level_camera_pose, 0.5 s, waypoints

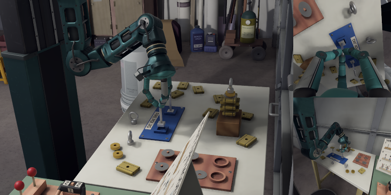R 15 539 1133, 0 100 -1, -31 1 95, 2, tips 0 -8 151, 10 6 152, -7 4 151. Base. Camera 647, -2 42 91, 100 5 0
R504635533500600499469501595002t500500500i500500500m500500500 B500500500

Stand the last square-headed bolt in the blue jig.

R505636535487599494468502595000t500512493i483490489m516491489
